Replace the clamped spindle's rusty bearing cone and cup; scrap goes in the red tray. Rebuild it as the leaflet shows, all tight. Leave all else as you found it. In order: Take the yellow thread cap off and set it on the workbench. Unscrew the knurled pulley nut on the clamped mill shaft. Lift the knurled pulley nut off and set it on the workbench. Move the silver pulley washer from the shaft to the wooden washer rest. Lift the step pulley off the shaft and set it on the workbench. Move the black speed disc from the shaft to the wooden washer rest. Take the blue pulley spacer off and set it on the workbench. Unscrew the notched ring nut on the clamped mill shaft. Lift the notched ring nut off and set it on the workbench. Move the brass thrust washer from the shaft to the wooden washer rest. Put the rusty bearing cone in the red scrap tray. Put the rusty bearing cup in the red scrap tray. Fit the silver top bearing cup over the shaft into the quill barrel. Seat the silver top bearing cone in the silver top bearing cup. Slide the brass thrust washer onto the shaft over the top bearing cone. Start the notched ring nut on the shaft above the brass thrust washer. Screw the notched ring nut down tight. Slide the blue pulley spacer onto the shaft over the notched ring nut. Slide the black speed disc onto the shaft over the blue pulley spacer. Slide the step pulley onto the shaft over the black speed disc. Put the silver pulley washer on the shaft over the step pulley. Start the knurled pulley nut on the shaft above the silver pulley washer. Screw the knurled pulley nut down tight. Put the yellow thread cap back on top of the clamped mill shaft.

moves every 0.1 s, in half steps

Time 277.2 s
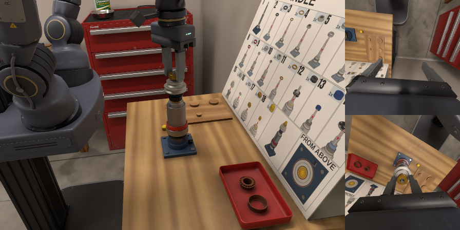C531 R497564402500600500437500578036e433475369 L493538505500600500486500599110e416474521

R500498500499394498500
R497498499499392498500
R496498500500392500500e506506487
R498498501500392500500
R500500500500394500500
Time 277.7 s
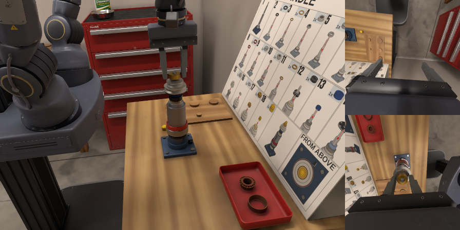C531 R497564402500600500402500480036e433476367 L493538505500600500486500599110e416474521

R498500501500390500500
R497498499500394500500
R497498499500392500500
R498498501500390500500
R498500501500390500500
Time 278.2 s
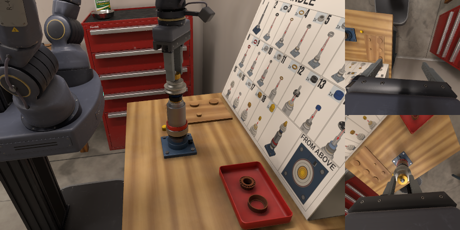C531 R497564402500600500466500406036e434477365 L493538505500600500486500599110e416474521

R498500501500402500500
R497498499500438500500
R497498499
hold
R498498501500500500463
hold
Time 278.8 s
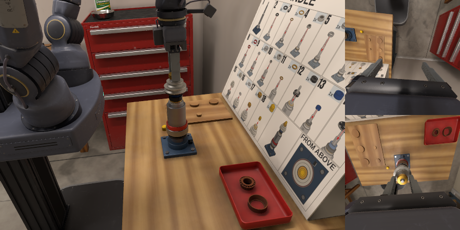C531 R497564402500600500513500401036e435478364 L493538505500600500486500599110e416474521

hold
hold
hold
hold
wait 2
R498500501502544499500
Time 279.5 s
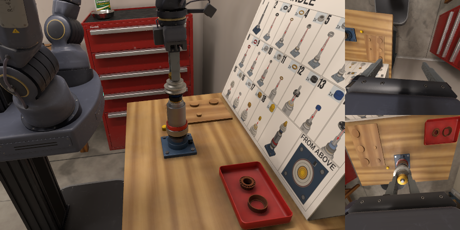C531 R497564402500600500510500400028e435478364 L493538505500600500486500599110e416474521

R498500501500590500500
R498500501500608500500
R498500501499608498500
R498500501499608498500
R498500501500606500500
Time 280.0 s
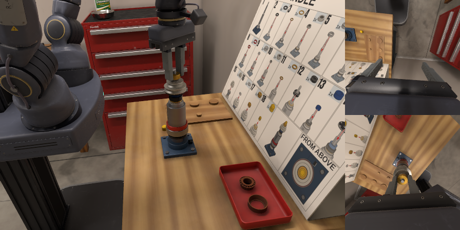C531 R497564402500600500429500430028e434477366 L493538505500600500486500599110e416474521

R498500501500608500500
R498500501499606498500
R498500501500610500500
R498500501500608500500
R498500501499608498500
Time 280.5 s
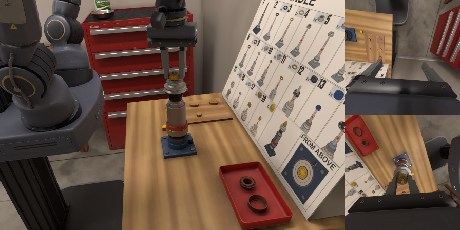C531 R497564402500600500406500533028e433475368 L493538505500600500486500599110e416474521

R498500501500608500500
R498500501500606500500
R498500501499610498500
R498500501500610500500
R498500501500606500500
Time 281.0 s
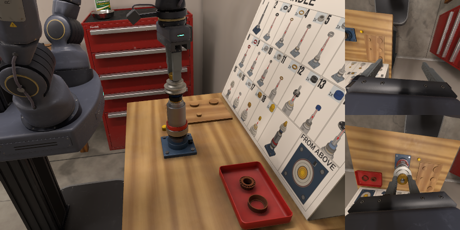C531 R497564402500600500477500597028e433475370 L493538505500600500486500599110e416474521

R498500501499606498500
R498500501500608500500
R498500501500610500500
R498500501500608500500
R498500501500608500500
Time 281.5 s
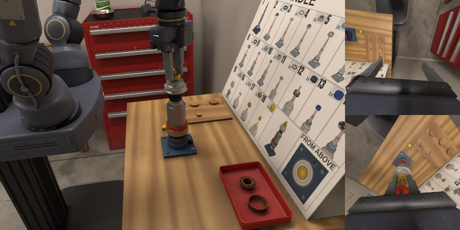C531 R497564402500600500562500579028e432474372 L493538505500600500486500599110e416474521

R498500501500608500500
R498500501500608500500e503500501
R498500501500608500500
R498500501500608500500
R498500501500606500500
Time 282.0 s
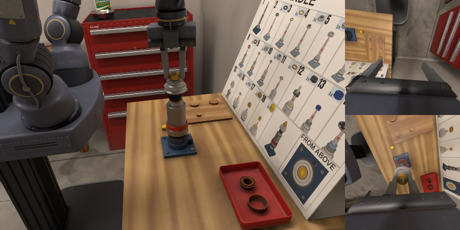C531 R497564402500600500598500481028e432473373 L493538505500600500486500599110e416474521

R498500501500608500500
R498500501500602500510
R498500501500564500509
R498500501500524500500
hold
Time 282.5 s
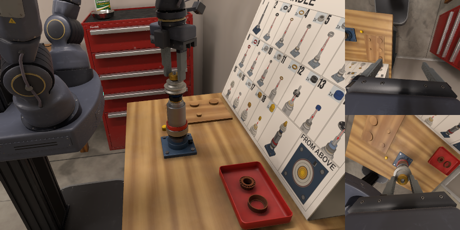C531 R497564402500600500570500429038e431473375 L493538505500600500486500599110e416474521

R497498499500492500500
R497498499500454500500
R497498499500416500500
R498498501500396500500
R498500501500394500500
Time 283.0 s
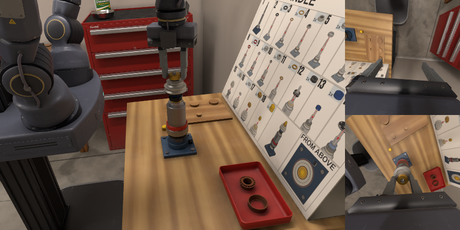C531 R497564402500600500596500473037e432473374 L493538505500600500486500599110e416474521

R497500499500392500500
R497498499500390500500
R498498501500390500500
R498498501500390500500
R497500499500392500500
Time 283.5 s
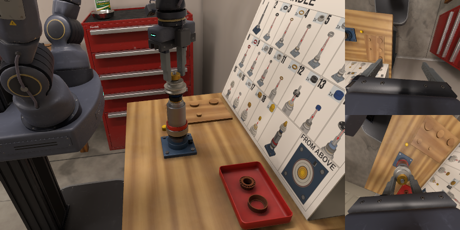C531 R497564402500600500567500574037e432474372 L493538505500600500486500599110e416474521

R497498499500392500500
R497498499500390500500
R498498501500390500500
R498500501500392500500
R498500501500392500500
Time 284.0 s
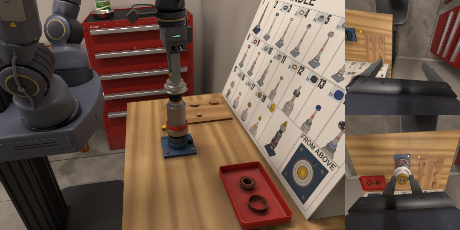C531 R497564402500600500473500596037e432474370 L493538505500600500486500599110e416474521

R498500501500392500500
R497498499500392500500
R499498498500390500500
R500498500500392500500
R498500501500392500500
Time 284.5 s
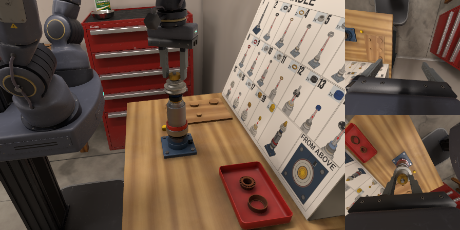C531 R497564402500600500404500528037e433475369 L493538505500600500486500599110e416474521

R498498501500392500500e503508486
R497498499500392500500
R497498499500392500500
R498498501500394500500
R498500501500394500500
